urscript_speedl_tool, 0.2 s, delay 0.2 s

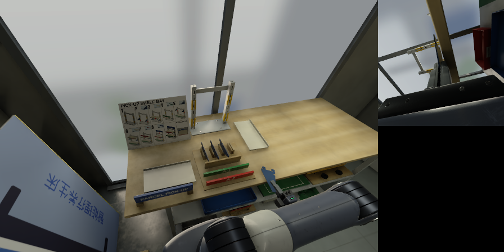R 447 781 402, -26 1 96, 0 100 -1, 3. Base. Camera 783, 0 67 74, 100 0 0

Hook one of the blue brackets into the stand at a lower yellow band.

speedl(in_tool([-0.001, -0.098, 0.090, -0.06, 0.48, 0.80]), a=5)
rq_move(255)
set_base([0.000, 0.000, 0.00])
